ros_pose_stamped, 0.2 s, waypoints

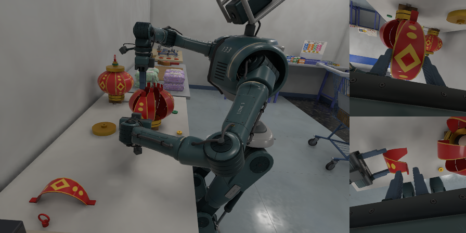R 437 37 1073, 0 0 -100, -1 -100 0, 22. L 437 111 944, 0 -96 -27, 100 -1 3, 61. Base. Camera 322 871 1319, -3 -91 -41, -100 0 8
right_pose: {position: {x: 0.4373, y: 0.0365, z: 1.0731}, orientation: {x: -1.000, y: 0.005, z: 0.000, w: 0.001}}
right_gripper: {position: 0.0223}
left_pose: {position: {x: 0.4370, y: 0.1109, z: 0.9443}, orientation: {x: 0.572, y: 0.555, z: -0.423, w: 0.432}}
left_gripper: {position: 0.0609}
base: {forward: 0.0000, left: 0.0000, turn_left: 0.000}

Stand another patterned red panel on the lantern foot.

right_pose: {position: {x: 0.4371, y: 0.0365, z: 1.0731}, orientation: {x: -1.000, y: 0.004, z: 0.000, w: 0.001}}
left_pose: {position: {x: 0.4373, y: 0.1078, z: 0.9453}, orientation: {x: 0.562, y: 0.558, z: -0.431, w: 0.432}}
left_gripper: {position: 0.0570}
base: {forward: 0.0000, left: -0.0001, turn_left: 0.000}
